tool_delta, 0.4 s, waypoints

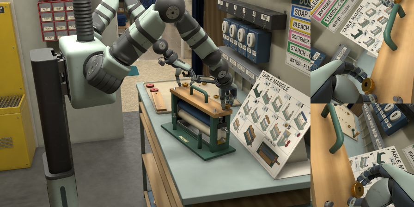R 254 544 1306, 4 100 -1, 55 -1 83, 36, tips 13 15 104, 20 64 105, 5 64 105, -8 34 55. L 117 545 1576, 7 100 -2, -100 7 5, 36, tips 13 -15 104, 20 -63 105, 5 -64 105, -8 -34 56. Base. Camera 1605, -1 38 93, 100 3 0

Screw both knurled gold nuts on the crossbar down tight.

R499500500498501445501t500500500i500500500m500500500r500500500 L503500499502497446501t500500500i500500500m500499500r500500500 B500500500
